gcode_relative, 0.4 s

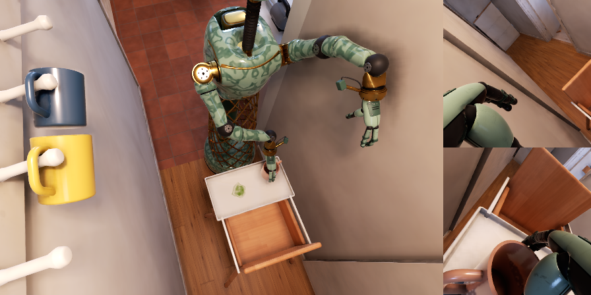R 412 45 781, 0 10 -100, 95 -30 -3, 81, tips 14 -19 98, 18 98 99, 3 98 100. L 502 187 1281, 0 0 -100, -100 0 0, 81, tips 13 10 103, 18 -89 104, 3 -90 105. Camera 717 -322 1974, -37 13 -92, 30 95 2

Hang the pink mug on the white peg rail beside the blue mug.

T1 G91 G1 X0.2 Y-1.7 Z0.1 A13.9 B-1.9 C7.0 S80.6
T1 M100 (thumb) -1.0 0.1 -0.1
T2 G91 G1 X0.1 Y-1.0 Z0.1
